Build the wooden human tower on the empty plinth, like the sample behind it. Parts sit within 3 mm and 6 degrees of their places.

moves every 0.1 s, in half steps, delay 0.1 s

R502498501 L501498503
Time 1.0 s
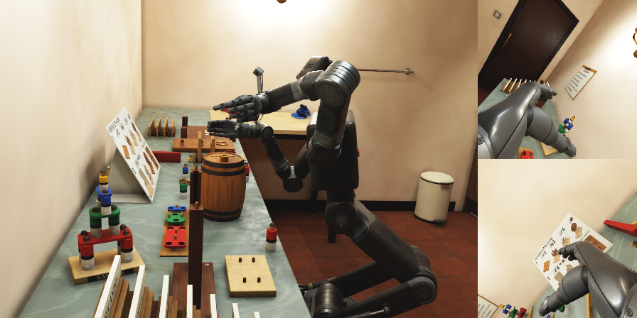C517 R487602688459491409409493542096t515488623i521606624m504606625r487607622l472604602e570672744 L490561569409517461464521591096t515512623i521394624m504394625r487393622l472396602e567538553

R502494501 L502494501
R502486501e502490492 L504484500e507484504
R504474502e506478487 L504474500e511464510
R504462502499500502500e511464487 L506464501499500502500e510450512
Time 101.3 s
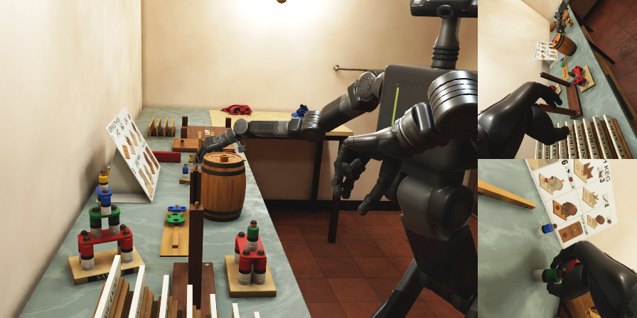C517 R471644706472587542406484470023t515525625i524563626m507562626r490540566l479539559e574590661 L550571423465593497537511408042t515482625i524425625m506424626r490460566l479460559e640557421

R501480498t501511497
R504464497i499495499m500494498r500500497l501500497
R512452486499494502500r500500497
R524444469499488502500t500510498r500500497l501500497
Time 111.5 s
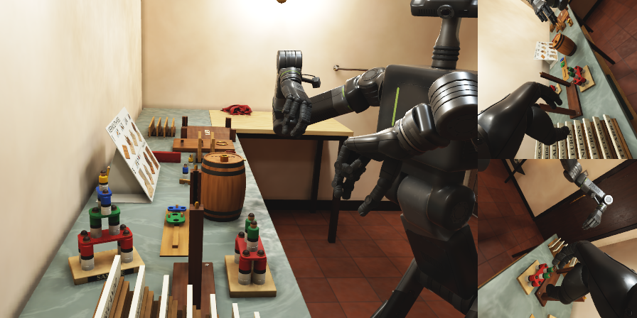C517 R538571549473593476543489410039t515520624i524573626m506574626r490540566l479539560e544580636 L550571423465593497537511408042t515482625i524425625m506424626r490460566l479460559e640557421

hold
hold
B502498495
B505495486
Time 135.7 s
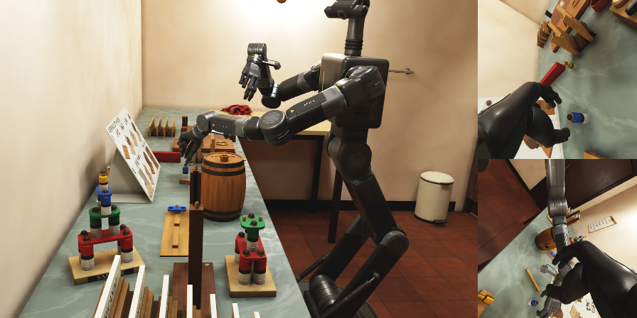C517 R510571698468593485513489401039t515520624i524573626m506574626r490540566l479539560e543580779 L451635685462592496530508405049t515485624i524421625m506421625r490460566l478461560e534584614

hold
hold
L503514499t500494500i500506500m501505500
L502530501t500488500i500511500m501511500
L503538499t500488500i500512500m500512500e502504514
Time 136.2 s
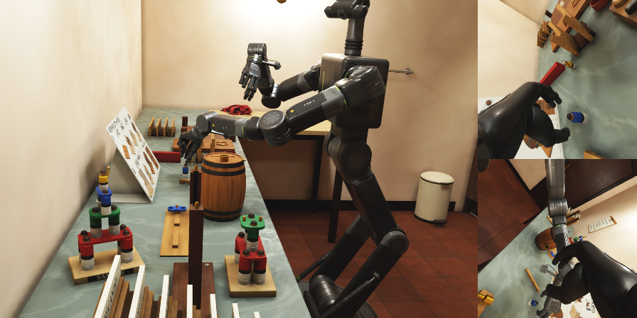C517 R510571698468593485513489401039t515520624i524573626m506574626r490540566l479539560e543580779 L451636685462592496530508405047t515484624i524422625m506422625r490460566l478461560e534584615

L503534499t500490500i500512500m500512500e499498511
L503528499t500492500i500506500m500505500e497496510
L503524499t500498500i500504500m500505500e497496510
L501514498t500502500m500501500e496496507
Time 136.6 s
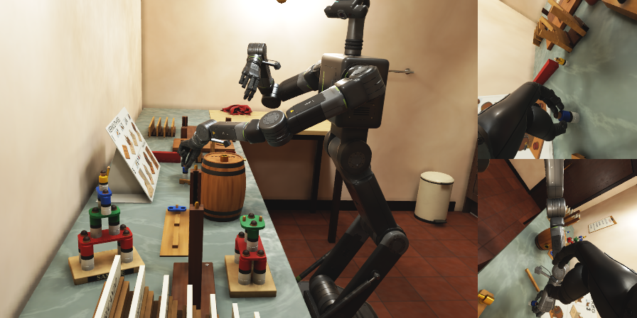C517 R510571698468593485513489401039t515520624i524573626m506574626r490540566l479539560e543580779 L451644686462592496530508405019t515471624i524437626m507436625r490460566l478461560e534585617

Lt500497499i499503499m500503499r500500499l501500499
Lt501490497i499505498m500504498r500500497l501500497
Lt501487496i499505498m499505498
Lt501492498i500503499m500503499r500500497l501500497
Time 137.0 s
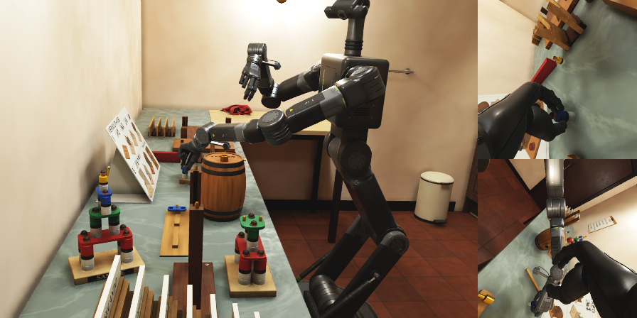C517 R510571698468593485513489401039t515520624i524573626m506574626r490540566l479539560e543580779 L451647686462592496530508405018t515471624i523439625m507438625r490460565l479461559e534584618

Lm500503499r500500497
Lr500500497l500500498
Lr500500497l500500498
L504494497
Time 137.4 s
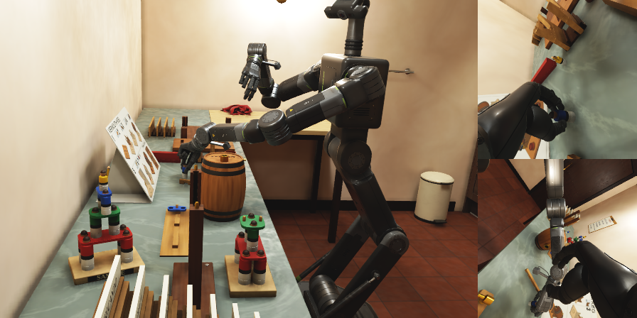C517 R510571698468593485513489401039t515520624i524573626m506574626r490540566l479539560e543580779 L451647686462592496530508405017t515470624i524439625m506437625r490460561l479461555e534584618

L504480497r500499497l500499498
L502462496e491480482
L503444488
L504434473r499499498l500499498
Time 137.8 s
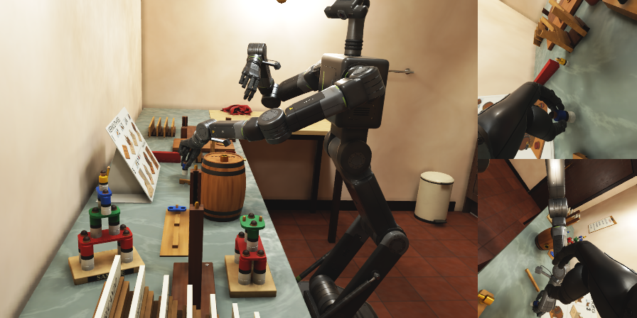C517 R510571698468593485513489401039t515520624i524573626m506574626r490540566l479539560e543580779 L451641685462592496530508405017t515470624i524439625m506437625r490459558l479460553e533583615

L508434444499498497500
L508436419
L509444404499498497500i499504499r500498499l500499500
L512452399498496499500t501491498i499505499m500504498l500499500
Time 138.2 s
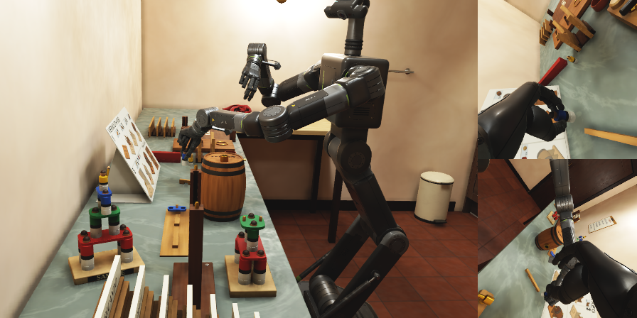C517 R510571698468593485513489401039t515520624i524573626m506574626r490540566l479539560e543580779 L452628672463593495531507405017t515470624i524439625m506437625r490458556l478459551e532578601

L513458397t501490498m500505498e518478418
L513462397499498497500t501489497e523476422
L511466396499498497500t501488497i499507498m499506498e528480429
L511468396501496498500e533484434
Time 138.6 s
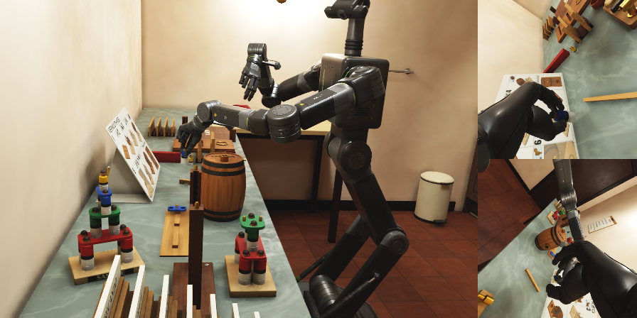C517 R510571698468593485513489401039t515520624i524573626m506574626r490540566l479539560e543581779 L455619649464593493533506406016t515470624i524439625m507438625r490457556l478458551e537573582

L513468395501496498500t501490497i499506498m500505498e536484435
L514470393499498497500t501492498i499504499m500504499e536484440
L514470393499498497500e538484445
L514472393501496498500e539482448
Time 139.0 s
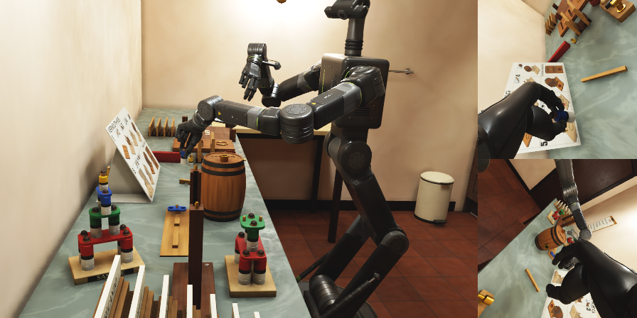C517 R510572698468593485513489401039t515520624i524573626m506574626r490540566l479539560e543581779 L457613626465593492536506407016t515470624i524439625m506438625r490457556l478458551e545570568

L516472394
L519474393501498498500
L519474393501498498500
L521476394503496499500
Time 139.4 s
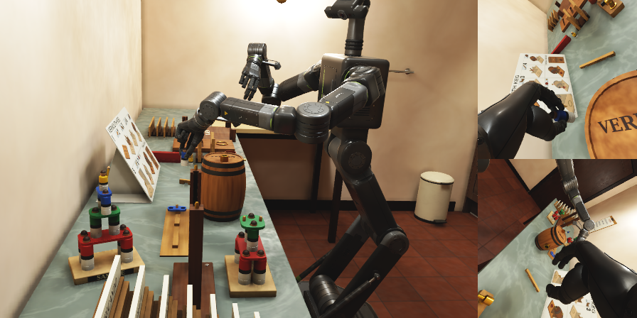C517 R510571698468593485513489401039t515520624i524573626m506574626r490540566l479539560e543581779 L460607603466594493537506407016t515470624i524439625m506438625r490457556l478458551e554566557

L524476396
L527476395502498501500
L530478397504498500500
L536482400504498500500e543484472
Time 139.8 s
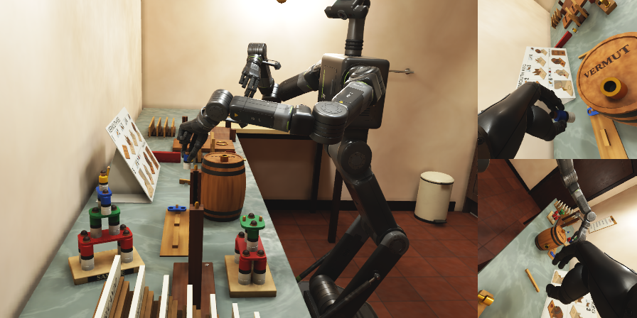C517 R510571698468593485513489401039t515520624i524573626m506574626r490540566l479539560e543581779 L465603580466594494539509408016t515470624i524439625m506438625r490457556l478458551e563564549

L542482400502498501500e545480471
L548484403502498501500
L555488407502498501500
L559488407502498501500
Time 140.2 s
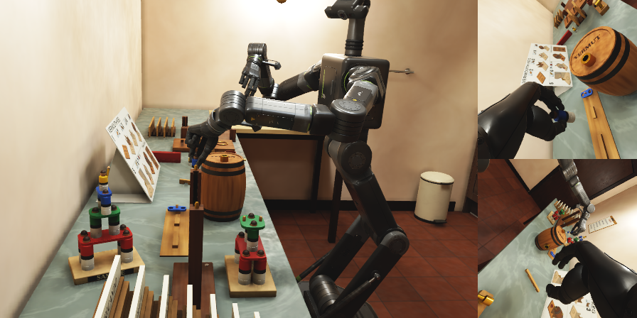C517 R510571698468593485513489401039t515520624i524573626m506574626r490540566l479539560e543581779 L474600559465594496540511409016t515470624i524439625m506438625r490457556l478458551e573561543

L562490410502498501500
L562492415500496500500
L565492414
L566492416498498499500
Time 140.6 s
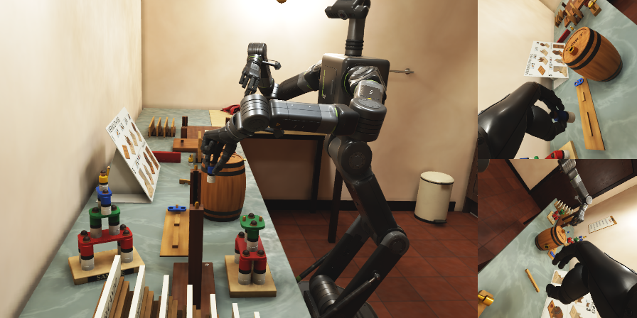C517 R510571698468593485513489401039t515520624i524573626m506574626r490540566l479539560e543581779 L487598538465593496542512410016t515470624i524439625m506438625r490457556l478458551e584559538

L568494415498498499500
L567494417498496499500
L567496417496496498500e526480493
L569496418
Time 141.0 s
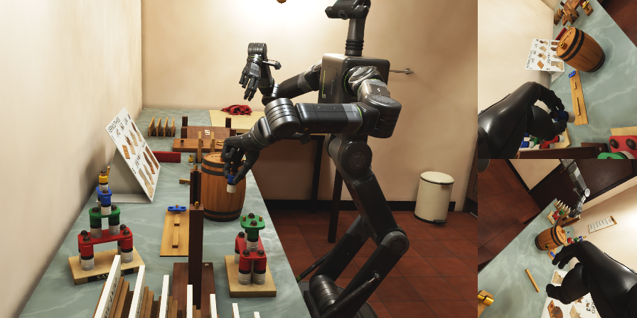C517 R510571698468593485513489401039t515520624i524573626m506574626r490540566l479539560e543581779 L502597519465593494544511411016t515470624i524439625m506438625r490457556l478458551e592556536

L566496423496498500500
L560498432496498500500
L550498444496498498500t500492498
L535500461
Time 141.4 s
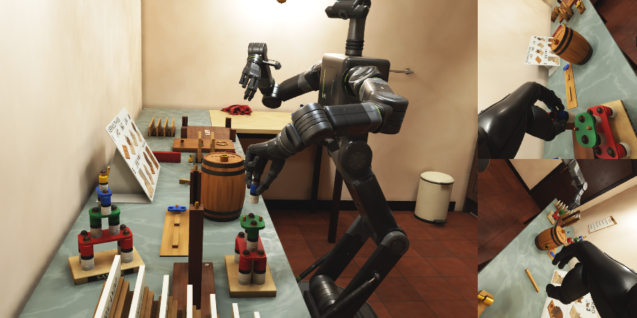C517 R510571698467593485513489401039t515520624i524573626m506574626r490540566l479539560e543580779 L516597502465593492546509411016t515470624i524439625m506438625r490457556l478458551e596553535

L517498484498498499500t500490498i499505499m500505498
Lt500492498m500504498
hold
L501498503
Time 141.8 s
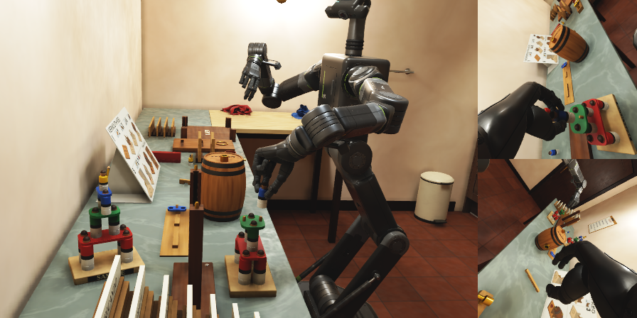C517 R510571698468593485513489401039t515520624i524573626m506574626r490540566l479539560e543580779 L519597499465593491546508412016t514470624i524439626m506438625r490457556l478458551e596553535

L501500503t501491498
L498506504502500496500
L497514505501500494500
L496518507501500494500
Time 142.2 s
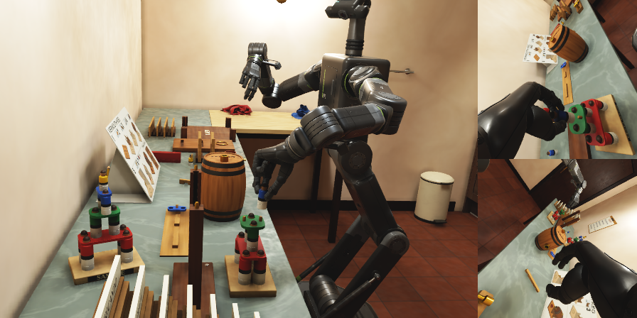C517 R510571698468593485513489401039t515520624i524573626m506574626r490540566l479539560e543580779 L519599499467594491547508412016t514470624i524440626m506438625r490457556l478458551e595553535

L499520506503500495500
L500516504
L501510503
L501508503
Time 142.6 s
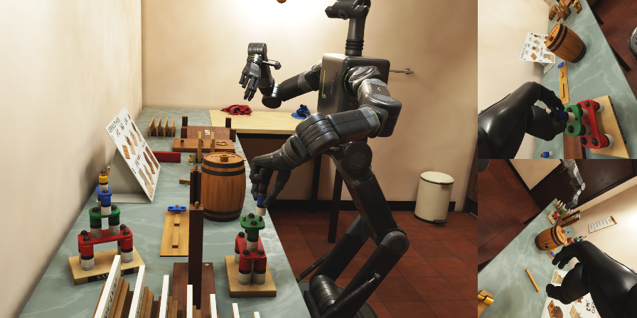C517 R510571698468593485513489401039t515520624i524573626m506574626r490540566l479539560e543580779 L518603499470595492547508412016t514470624i524440626m506438625r490457556l478458551e592555536

L501508503
L501506503
L499506502
L499508502
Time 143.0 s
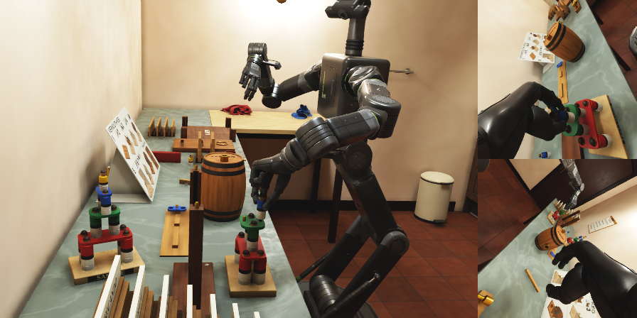C517 R510571698468593485513489401039t515520624i524573626m506574626r490540566l479539560e543580779 L518605499470595492547508412016t514470624i524440626m506438625r490457556l478458551e592556536

L501508503
hold
hold
Lt502492498
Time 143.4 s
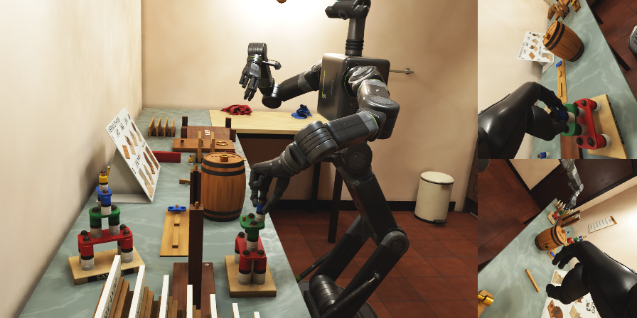C517 R510571698468593485513489401039t515520624i524573626m506574626r490540566l479539560e543580779 L518607499470595492547508412016t514470624i524440626m506438625r490457556l478458551e591556536

L501498503
hold
hold
L500496504
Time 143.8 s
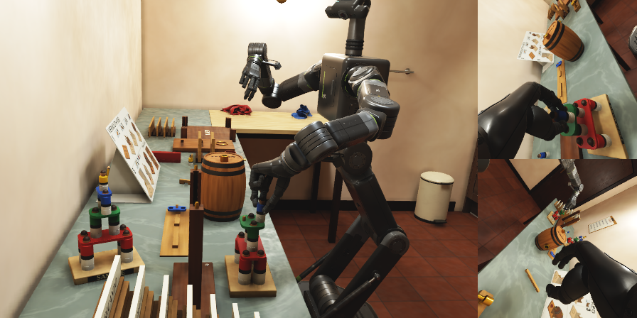C517 R510571698468593485513489401039t515520624i524573626m506574626r490540566l479539560e543580779 L518607499470595492547508412016t515470624i524440626m506438625r490457556l478458551e591556536

L499498506
hold
hold
Li499504498m500503499
Lt500497499i500502499m500501499
